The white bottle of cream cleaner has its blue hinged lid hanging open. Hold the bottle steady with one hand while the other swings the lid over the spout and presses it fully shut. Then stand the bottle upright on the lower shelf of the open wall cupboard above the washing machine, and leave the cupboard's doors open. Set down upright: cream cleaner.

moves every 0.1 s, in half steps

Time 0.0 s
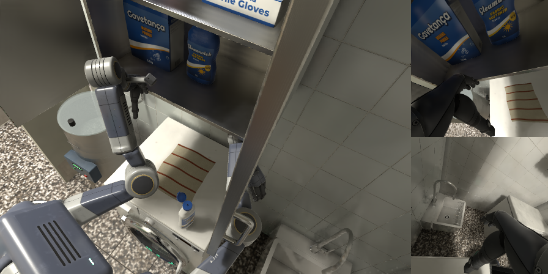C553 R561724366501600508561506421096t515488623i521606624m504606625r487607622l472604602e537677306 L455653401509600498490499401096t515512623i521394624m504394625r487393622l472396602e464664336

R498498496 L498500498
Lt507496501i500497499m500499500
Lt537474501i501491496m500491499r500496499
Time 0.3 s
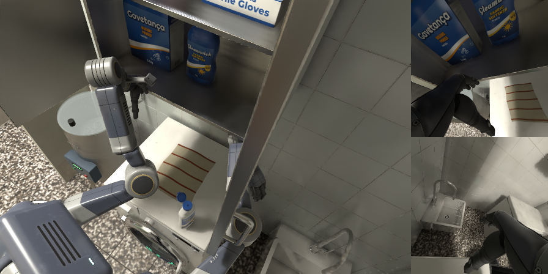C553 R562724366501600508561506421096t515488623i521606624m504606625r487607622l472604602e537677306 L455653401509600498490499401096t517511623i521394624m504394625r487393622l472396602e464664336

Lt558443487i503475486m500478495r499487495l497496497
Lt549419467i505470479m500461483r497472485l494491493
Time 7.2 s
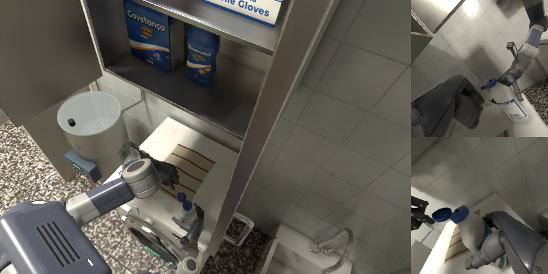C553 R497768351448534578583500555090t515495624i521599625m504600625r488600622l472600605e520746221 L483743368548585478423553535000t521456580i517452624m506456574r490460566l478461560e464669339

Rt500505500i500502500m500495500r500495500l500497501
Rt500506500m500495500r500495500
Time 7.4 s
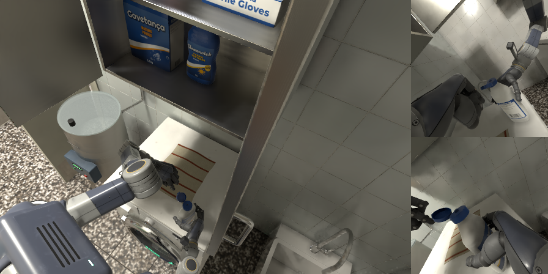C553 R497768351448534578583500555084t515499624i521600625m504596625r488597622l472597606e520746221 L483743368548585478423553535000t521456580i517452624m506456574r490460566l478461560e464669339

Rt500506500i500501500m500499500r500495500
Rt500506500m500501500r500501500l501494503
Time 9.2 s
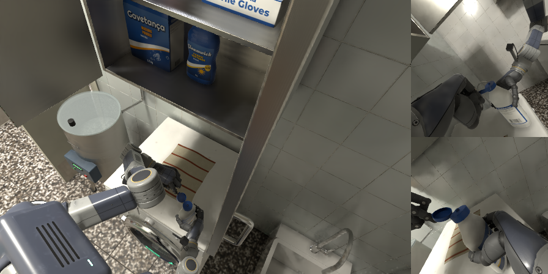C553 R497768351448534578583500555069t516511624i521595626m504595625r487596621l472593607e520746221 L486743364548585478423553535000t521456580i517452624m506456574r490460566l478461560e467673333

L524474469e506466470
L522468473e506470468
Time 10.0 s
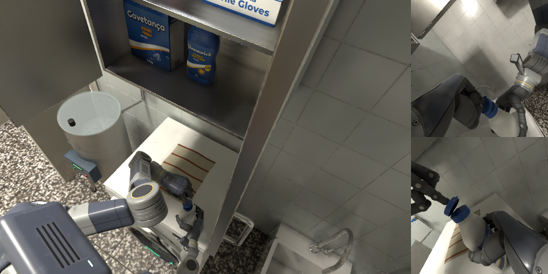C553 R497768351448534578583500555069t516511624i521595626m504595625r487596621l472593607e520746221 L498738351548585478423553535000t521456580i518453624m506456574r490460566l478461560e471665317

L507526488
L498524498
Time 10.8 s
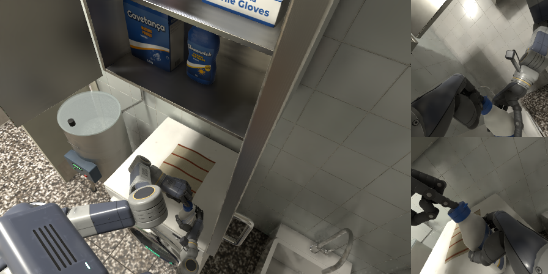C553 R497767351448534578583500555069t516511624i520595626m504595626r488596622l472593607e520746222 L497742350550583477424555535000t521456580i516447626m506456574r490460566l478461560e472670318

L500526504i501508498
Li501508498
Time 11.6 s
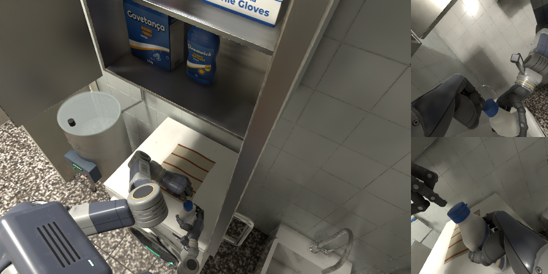C553 R498767351448535578583500555069t514511624i521594626m504595625r487596622l472593607e520746221 L497735353549585479422553534000t521456580i518457623m506456574r490460566l478461560e471666317

R498468500500504500500 L462458560500488496500i500498501
R496446502500506500500e529488514 L449474579498484496500
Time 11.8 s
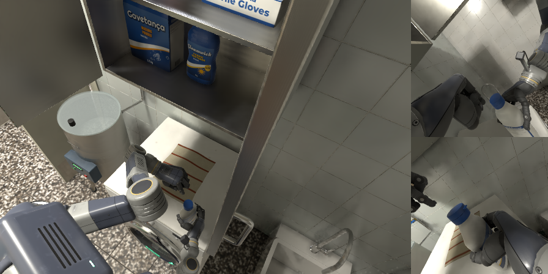C553 R498764352450535579585501553069t512511624i521594626m504596625r487597621l472593607e522746222 L493731361551584481422554530000t521456580i518456623m506456574r490460566l478461560e470665321

R498422504500508500500e535488522 L442486589498482494500
R502404506500512500500t505527496m500489500e530494530 L442492591500482494500i499498501
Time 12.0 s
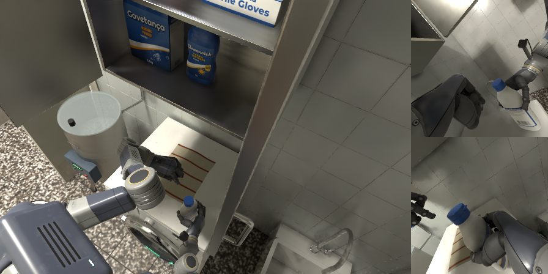C553 R499757352452535580586501551069t511511624i521594626m504596625r487597621l472593607e526744224 L488730369553583483421556525000t521456580i518455624m506456574r490460566l478461560e467666329

R502394506500512498500e517502541 L442492591500482494500i499498501
R501390508500514498500e499514550 L444492589498482494500
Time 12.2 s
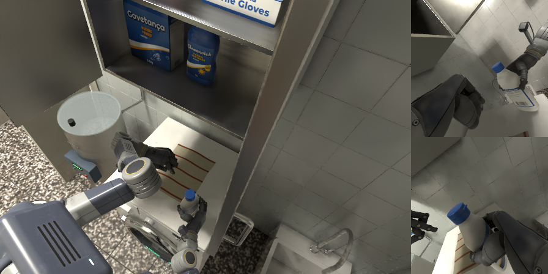C553 R500743353457535583589501546069t513511624i521594626m504596625r487597621l472593607e528745228 L481729382557581488421558518000t521456580i517453624m506456574r490460566l478461560e464667338

R499392508500514500500e480526561 L447492583498482496500i500498501
R499402508500512500500e466534566 L451492573500484496500
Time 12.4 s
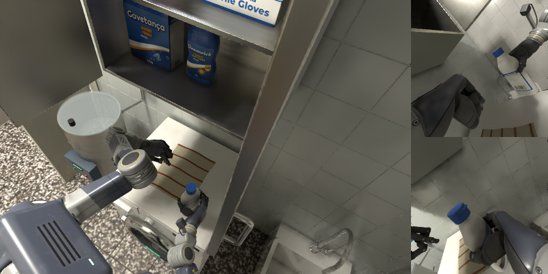C553 R500734354460536585591501542069t513511624i521594626m504596625r487597621l472593607e526747235 L477729389558581490420559514000t521456580i517453624m506456574r490460566l478461560e460668345

R501410508500512498500e461532576 L458492563500486496500
R504416506500512498500e483514585 L469494550500488496500
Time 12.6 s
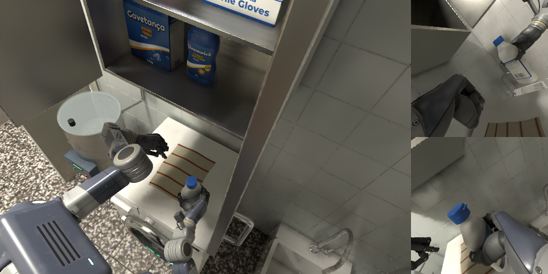C553 R500725356464536586592501538069t513511624i521594626m504595625r487597621l472593607e522751243 L472728397560580493421560510000t521456580i518453624m506456574r490460566l478461560e456668350

R504420506500512500500t505527496i500489502r500493501e530484596 L476496539500492498500
R505416508502514500500e555460612 L480496531500494498500
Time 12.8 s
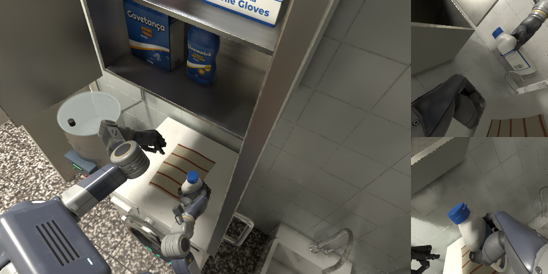C553 R501715357469537588594501533069t514511624i520595626m503595625r487596621l472593607e524749253 L469727403561579495421561507000t521456580i518453624m506456574r490460566l478461560e453669354

R505402510504514498500e544448629 L485498523500494498500
R503392512502514500500e531432640 L489498515
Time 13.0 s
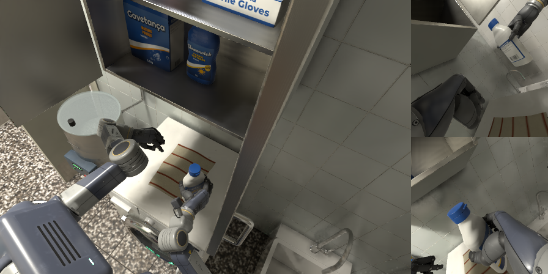C553 R502704358474536589596501528069t514511624i520595626m503595625r487596622l472593607e530744267 L468727405562579496421562505000t521456580i518453624m506456574r490460566l478461560e451669356

R499388512502516500500e521414640 L494498506500498500500
R499386512502516498500e510404627 L494498500
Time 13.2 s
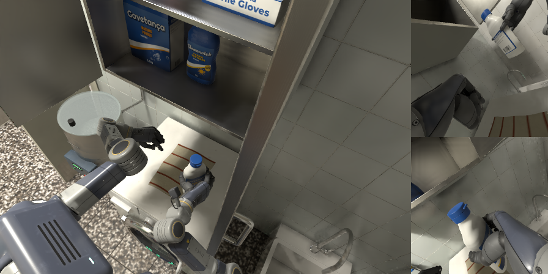C553 R502693360479536591598501522069t515511624i520595626m503595625r487596622l472593607e532735282 L468727406561579496421562504000t521456580i518453624m506456574r490460566l478461560e450669356

R501386512500514498500e501400612 L496498496
R501390510502514500500e494402592
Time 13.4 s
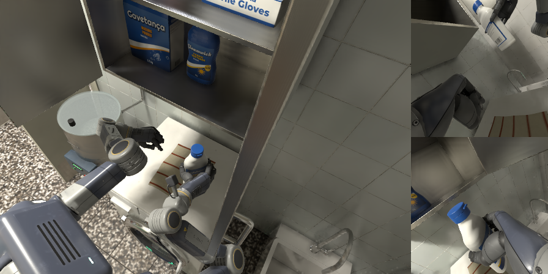C553 R503681362484537592599501517069t515511624i520595626m503595625r487596622l472593607e532724295 L467727406561579496421562504000t521456580i518453624m506456574r490460566l478461560e450669356

R500404506504512500500e463438574
R500418504502508498500e394500567
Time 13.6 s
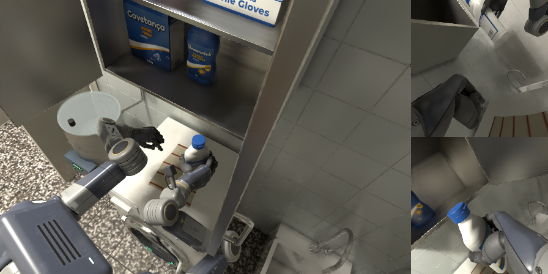C553 R503671363487535593599501513069t515511624i520595626m503595625r487596622l472593607e529716304 L467727406561579496421562504000t521456580i518453624m506456574r490460566l478461560e450669356

R500430504500508498500e360520561
R500422506500510498500e368488556
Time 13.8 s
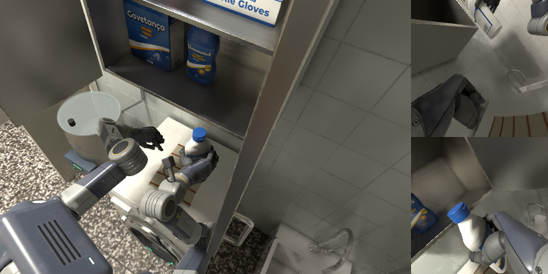C553 R503664364490536593599501511069t515511624i520595626m503595625r487596622l472593607e513717311 L467727406561579496421562504000t521456580i518453624m506456574r490460566l478461560e450669356

R501402508502512498500e397448552
R502390506502512498500e419422545
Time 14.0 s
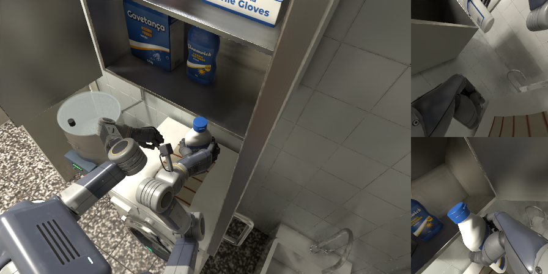C553 R503653365494536593600501506069t515511624i520595626m503595625r487596622l472593607e501712317 L467727406562579496421562504000t521456580i518453624m506456574r490460566l478461560e450669356

R502388504502512498500e428414536
R502390502502510498500e428416526
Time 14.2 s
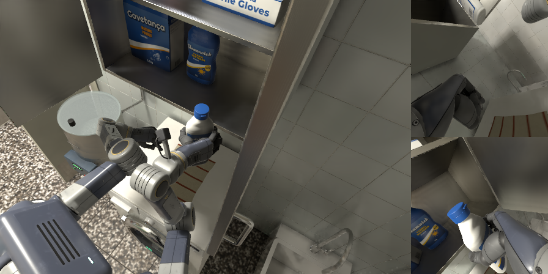C553 R504644366497536593600501503069t515511624i520595626m503595625r487596622l472593607e493701321 L467727406561579496421562504000t521456580i518453624m506456574r490460566l478461560e450669356

R502392500504508498500e429416514
R500404498504506500500e438424504
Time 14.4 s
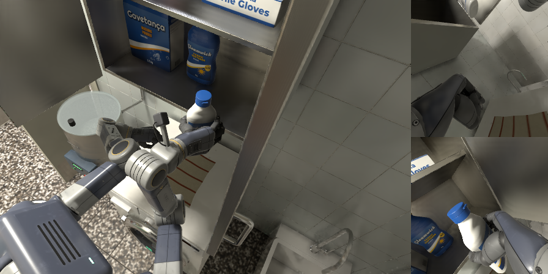C553 R504633367499535594600500500069t515511624i520595626m503595625r487596622l472593607e484692323 L467727406561579496421562504000t521456580i518453624m506456574r490460566l478461560e450670356

R498422498502504500500e444436498
R498446496502504498500e462460496
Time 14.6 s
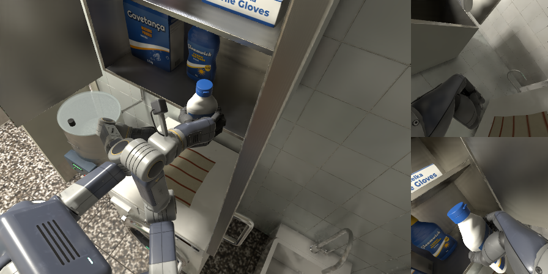C553 R504624367501535594600501499069t515511624i520595626m503595625r487596622l472593607e478684323 L467727406562579496421562504000t521456580i518453624m506456574r490460566l478461560e450669356

R500464496e478476495
R502482496e488488497
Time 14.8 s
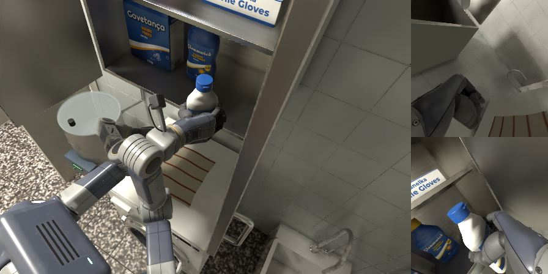C553 R504620367502534594600500498069t515511624i520595626m503595625r487596622l472593607e475681322 L467728406561579496421562504000t521456580i518453624m506456574r490460566l478461560e450670356

Re500500500
hold
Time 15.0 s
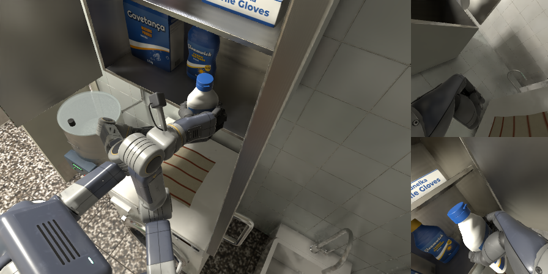C553 R504620367502534594600500498069t515511624i520595626m503595625r487596622l472593607e475680322 L467727406561579496421562504000t521456580i518453624m506456574r490460566l478461560e450669356

hold
hold
